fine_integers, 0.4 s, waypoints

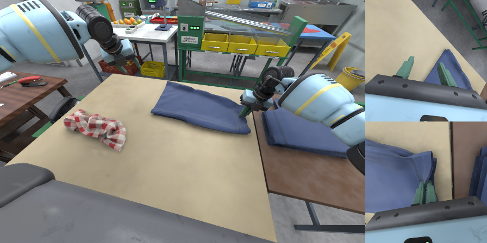R 661 -173 18, 0 20 -98, 0 -98 -20, 5. L 689 366 174, 49 1 -87, 42 -88 23, 60. Base. Camera 209 17 444, 63 14 -76, 22 -98 0
66095,-17345,1761,-29409,-41,-67,499,68914,36564,17361,28325,7332,7519,5992,0,0,0

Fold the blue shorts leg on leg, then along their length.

66103,-18066,2467,-29404,-55,-24,433,68963,36571,17338,28327,7334,7514,5992,-22,3,-5
